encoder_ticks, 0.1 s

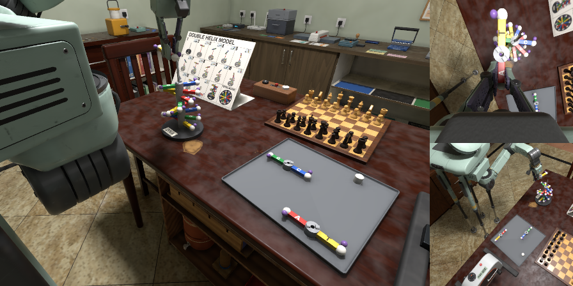R joints -77 113 60 108 72 111 83, 625 155 315, 12 21 -97, 86 -51 0, 13. Torso joints 605. Base. Camera 107 -290 461, 72 42 -56, 51 -86 1
1169,3338,2732,3277,2863,3306,2990,13,605,0,0,2048

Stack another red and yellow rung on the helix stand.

1143,3293,2718,3270,2902,3263,3304,0,606,0,0,2048
